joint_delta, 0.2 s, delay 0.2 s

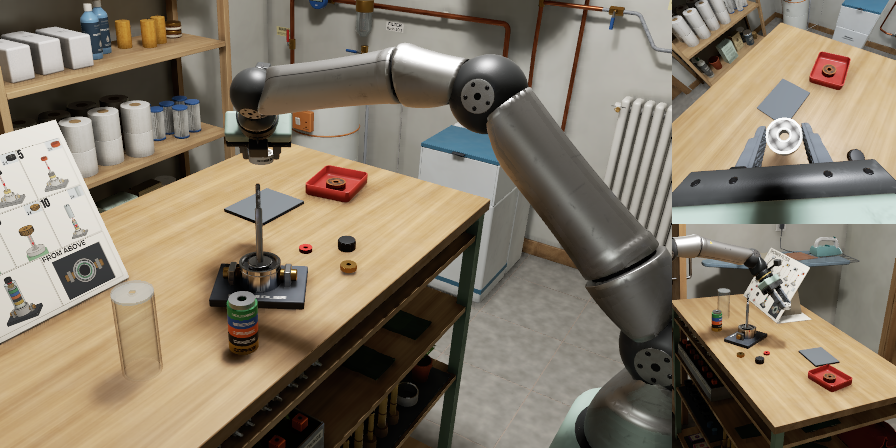R joints 7 43 17 63 -57 58 -101, 777 -105 195, 44 -55 -71, -79 -62 -1, 45. Torso joints 464. Camera 14 778 651, 49 -74 -46, -82 -57 3

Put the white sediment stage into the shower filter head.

R405446481534519649629490
